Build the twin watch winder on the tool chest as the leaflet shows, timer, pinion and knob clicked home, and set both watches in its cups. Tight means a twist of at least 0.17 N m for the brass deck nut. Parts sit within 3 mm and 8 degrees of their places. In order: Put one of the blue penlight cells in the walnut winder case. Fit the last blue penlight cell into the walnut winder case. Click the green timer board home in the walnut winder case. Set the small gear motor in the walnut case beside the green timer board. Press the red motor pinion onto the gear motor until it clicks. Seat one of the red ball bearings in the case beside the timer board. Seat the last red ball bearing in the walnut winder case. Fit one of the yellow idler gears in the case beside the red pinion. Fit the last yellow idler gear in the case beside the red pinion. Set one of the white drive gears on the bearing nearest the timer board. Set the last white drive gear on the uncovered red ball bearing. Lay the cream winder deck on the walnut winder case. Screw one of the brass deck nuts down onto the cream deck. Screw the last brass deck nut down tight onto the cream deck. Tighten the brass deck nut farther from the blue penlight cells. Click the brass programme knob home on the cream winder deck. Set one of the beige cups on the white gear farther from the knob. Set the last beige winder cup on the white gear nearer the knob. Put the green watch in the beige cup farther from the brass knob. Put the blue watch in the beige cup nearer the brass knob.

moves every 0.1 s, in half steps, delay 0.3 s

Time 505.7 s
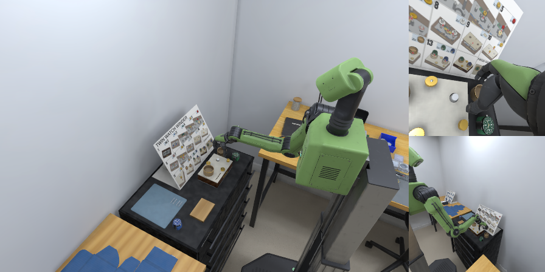C540 R527792568502600501448500586069t515505625i524589625m506589626r490540566e609740521

R508516519
hold
hold
R502498501
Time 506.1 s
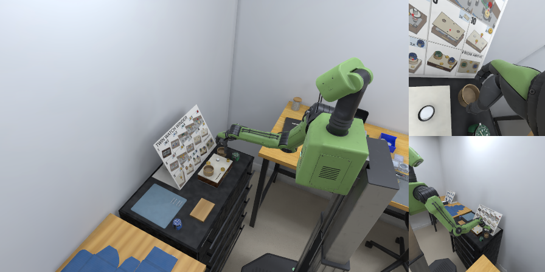C540 R530797578500600500458500591069t515505625i524589625m506589626r490540566e607738524

hold
R499498502
hold
hold
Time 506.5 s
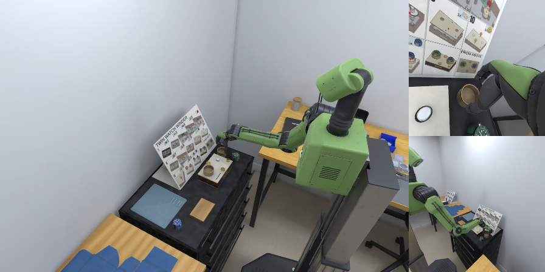C540 R530797578500600501458499591069t515505625i524589625m506589626r490540566e607738524

hold
R500516497500498500500
R500534497500494500500
R500538497498494499500
R500530497500496500500
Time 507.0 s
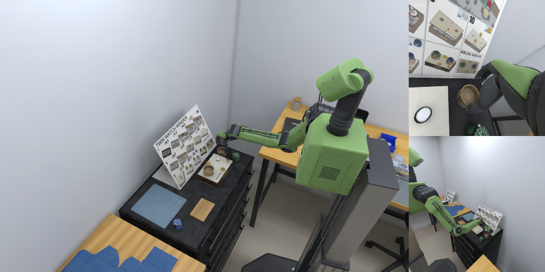C540 R530797578500600501458499591069t515505625i524589625m506589626r490540566e607738524

R501516498
hold
R501500498500500500500
hold
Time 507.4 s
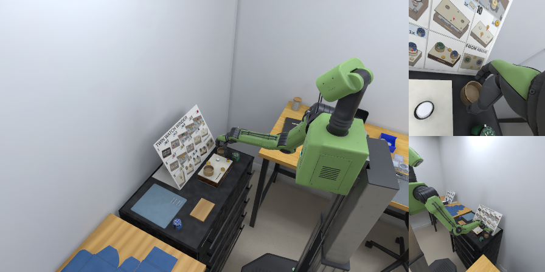C540 R530805578500600500454500589069t515505625i524589625m506589626r490540566e605738523

hold
hold
hold
hold
hold
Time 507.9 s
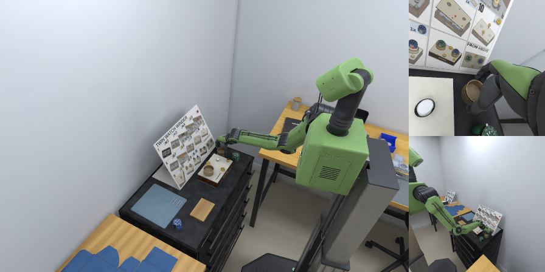C540 R530805578500600500454500589069t515505625i524589625m506589626r490540566e606739523

Rt500504500i500495500m500495500
hold
Rt500504500m500495500
Rt500504500i500495500m500495500
Rt500504500i500495500m500495500
Rt500504500i500495500m500495500
Rt500504500i500495500m500494500
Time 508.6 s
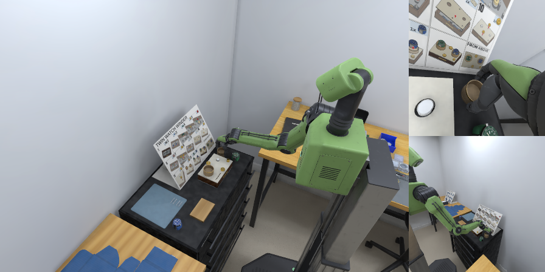C540 R530805578500600500454500589059t515509625i524584625m506583626r490540566e606739523

Rt500499500i500495500m500499500
Rt500501500i500499500m500499499
Rt500507500i499499500m500497499r500500499
Rt500513499i499497500m500495499r500500497
Rt501513499i499496499m500494499
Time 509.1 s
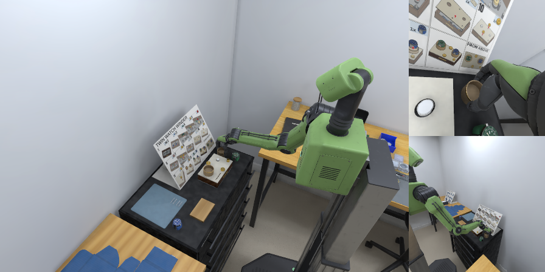C540 R530805578500600500454500589054t515510625i524578626m506579626r490540566e606739523

Rt501513499i500494499m500493499r500500497
Ri500493499m500492498r500500497
hold
Rr500500497
hold
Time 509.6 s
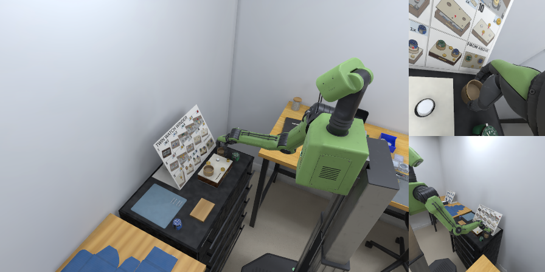C540 R530805578500600500454500589051t515512625i524578625m506579625r490540563e606739523

R498490499500502500500r500501497
R498474499500504500500
R499454494500506500500
R497436485501506498500m500493499r500501498
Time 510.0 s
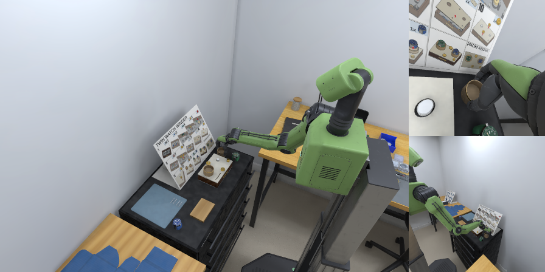C540 R530804578500600500454500589051t515512625i524578625m506578625r490541559e606738523

R489430463501498498500
R481442435501484498500
R476460413500474497500
R474476406498470499500
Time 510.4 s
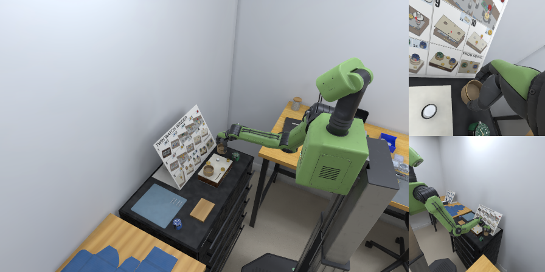C540 R529792574500600501456499590051t515512625i524578625m507578625r490542556e609738524

R478494420499472502500
R484510443499478502500
R489516466499486502500
hold
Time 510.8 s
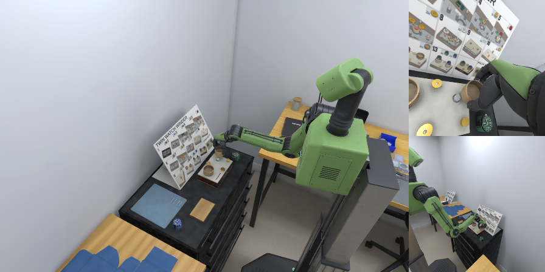C540 R524786557500600501439500579051t515512625i524578625m507578625r490542556e611742517

hold
hold
R498506499
R497512500
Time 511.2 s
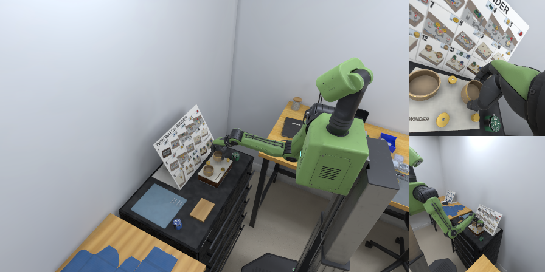C540 R523788552500600500435500576051t515512625i524578625m507578625r490542556e611744514

R497514500
R499512502499500502500
hold
hold
hold
